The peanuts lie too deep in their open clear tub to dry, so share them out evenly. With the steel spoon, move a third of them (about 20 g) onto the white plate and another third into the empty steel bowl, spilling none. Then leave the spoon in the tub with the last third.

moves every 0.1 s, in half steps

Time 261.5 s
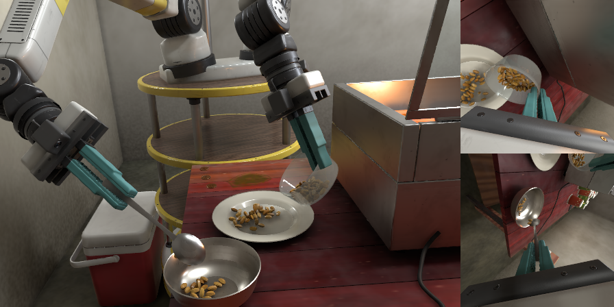C520 R463557360573549453567435536010e423471463 L536564396533587464560451436005e514452493

hold
hold
hold
hold
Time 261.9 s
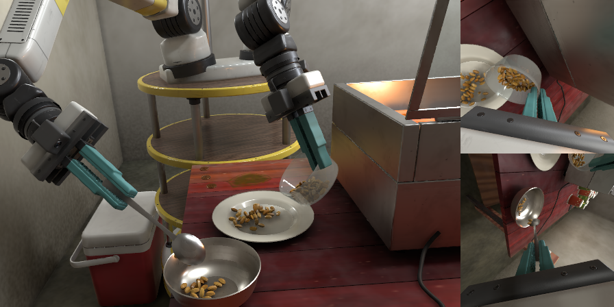C520 R463557360573549453567435536010e423471463 L536564396533587464560451436005e514452493

hold
hold
hold
hold
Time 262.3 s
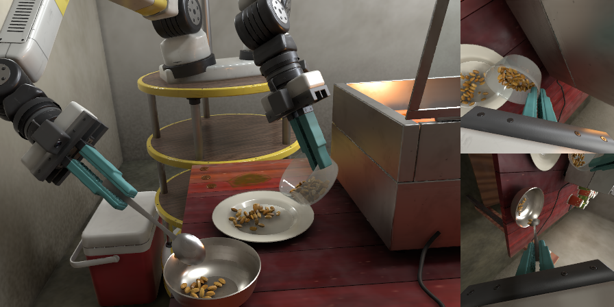C520 R463557360573549453567435536010e423471463 L536564396533587464560451436005e514452493

hold
hold
hold
hold
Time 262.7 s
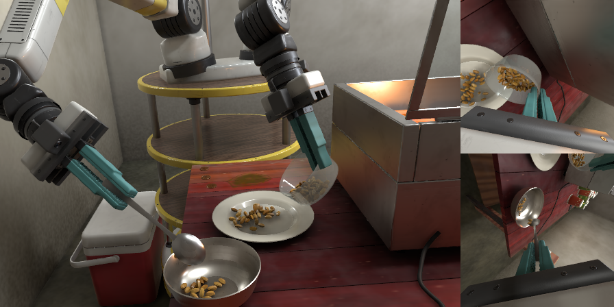C520 R463557360573549453567435536010e423471463 L536564396533587464560451436005e514452493

hold
hold
hold
hold
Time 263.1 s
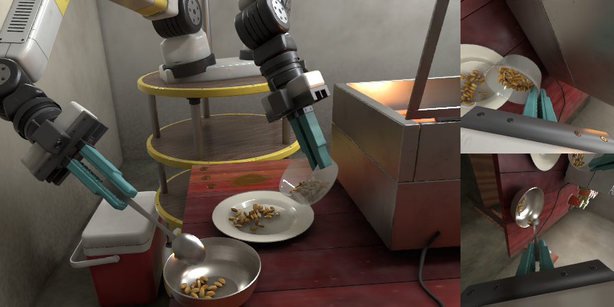C520 R463557360573549453567435536010e423471463 L536564396533587464560451436005e514452493

hold
hold
hold
hold
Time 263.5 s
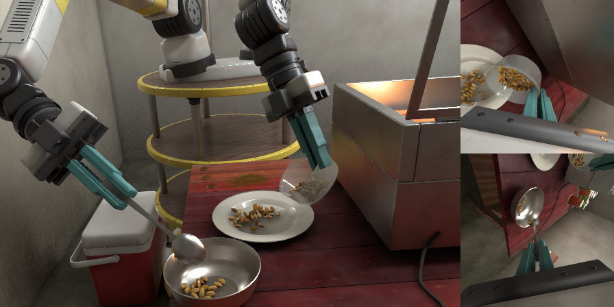C520 R463557360573549453567435536010e423471463 L536564396533587464560451436005e514452493

hold
hold
hold
hold
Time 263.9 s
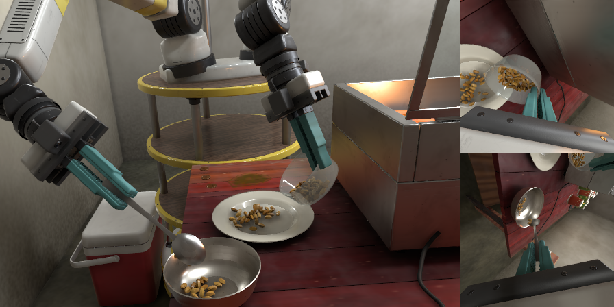C520 R463557360573549453567435536010e423471463 L536564396533587464560451436005e514452493

hold
hold
hold
hold
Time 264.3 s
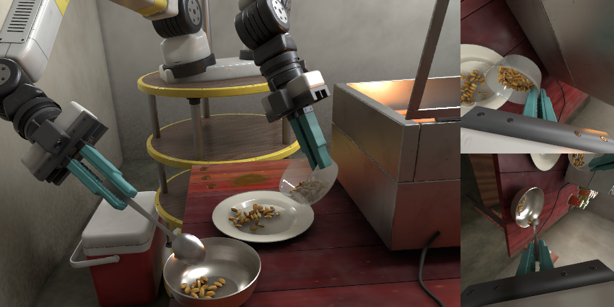C520 R463557360573549453567435536010e423471463 L536564396533587464560451436005e514452493

hold
hold
hold
hold
